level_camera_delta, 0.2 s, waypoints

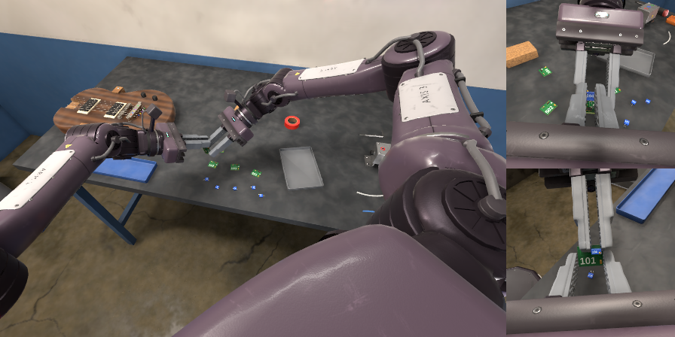R -121 517 471, -74 54 -40, -47 1 88, 29. L -136 490 471, 81 41 42, 47 -1 -88, 9. Camera 1492, 0 79 61, 100 0 0

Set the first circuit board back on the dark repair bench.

R499501500500500500471 L501497501500500500491
